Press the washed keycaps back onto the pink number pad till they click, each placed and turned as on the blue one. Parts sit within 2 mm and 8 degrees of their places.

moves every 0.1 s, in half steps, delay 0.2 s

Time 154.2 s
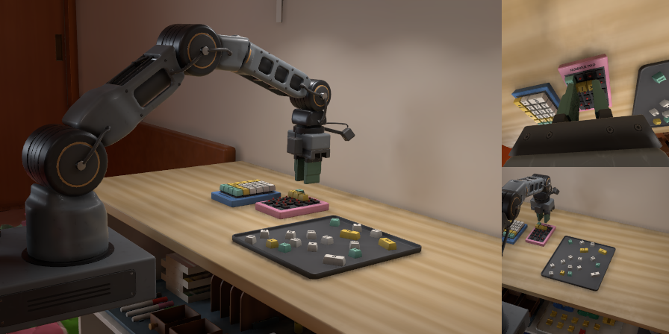C512 R532589620500600499551500414024e470513571

R523500386500526500500
R524500385500526500500
R524500385498526501500
R524500388498526501500
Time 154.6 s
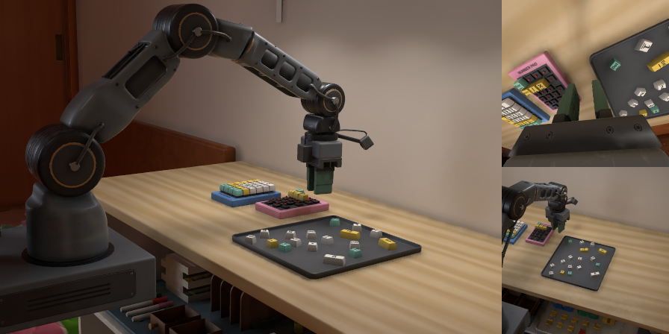C512 R537589595499600500533500405024e470504558

R523500386500526500500
R523502386500526500500
R522512393497526499500
R521526403497522499500
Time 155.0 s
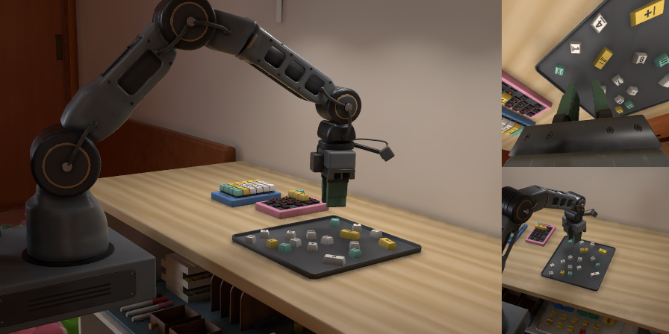C512 R541588570499600500513501401024e470500547

R516534425500518500500
R510534447500512500500
R508524470500506500500
R502510487
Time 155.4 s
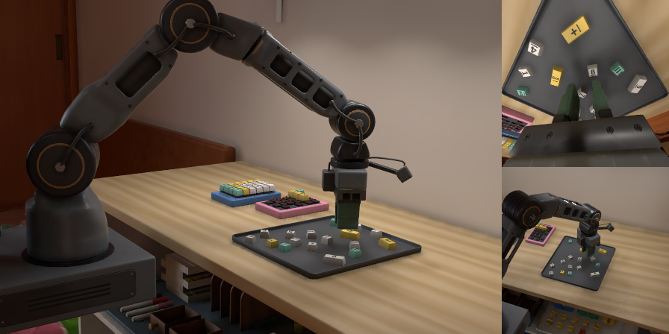C512 R545594551499600500498500400024e473501539

hold
hold
hold
hold
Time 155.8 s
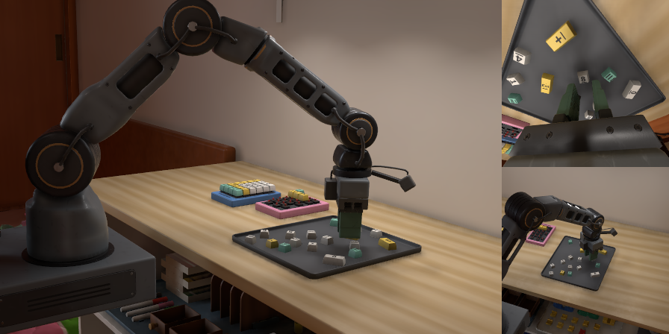C512 R546596548499600500496500400024e475502537

hold
R499500503
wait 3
R500514500
R500526500
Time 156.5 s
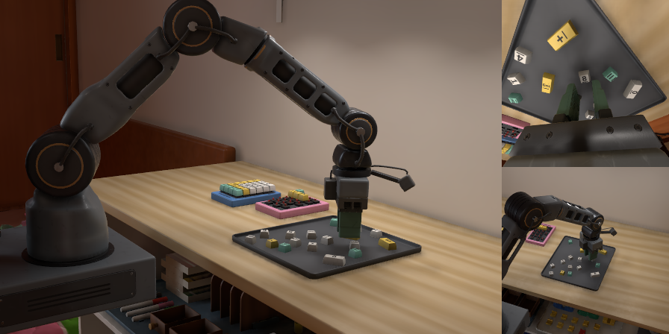C512 R546596548499600500496500400024e475502537

R500526500
R500520500
R500512500
hold
